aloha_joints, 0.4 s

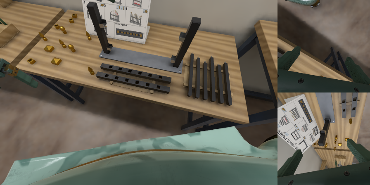R joints 130 23 -92 96 117 -85 31, 570 -12 399, 47 29 -83, -85 41 -34, 110. L joints 85 81 -64 125 134 -121 86, 401 368 212, 0 0 -100, 0 100 0, 110. Torso joints 232. Base. Head -8 65. Camera 174 -8 524, 42 -6 -90, -14 -99 0
[1.479, 1.411, -1.122, 2.189, 2.337, -2.117, 1.496, 1.00, 2.271, 0.410, -1.601, 1.671, 2.050, -1.476, 0.543, 1.00, 0.232, 0.000, 0.000, 0.000, -0.142, 1.127]

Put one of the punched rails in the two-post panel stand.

[1.479, 1.412, -1.122, 2.189, 2.337, -2.117, 1.496, 1.00, 2.135, 0.329, -1.496, 1.546, 2.347, -1.890, 0.753, 1.00, 0.232, 0.000, 0.000, 0.000, -0.142, 1.127]
